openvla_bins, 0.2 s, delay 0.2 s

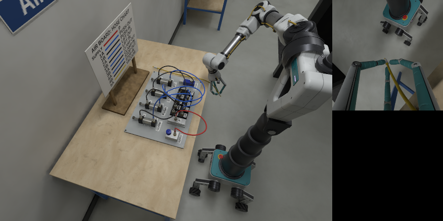R 378 -131 1373, 36 62 70, -88 -2 47, 14, tips 0 -14 199, 11 6 198, -12 7 198. Base. Camera 1841, -1 -56 -83

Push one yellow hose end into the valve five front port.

128 128 128 128 128 128 11 128 129 129 128 128 130 128 128 130 128 128 128
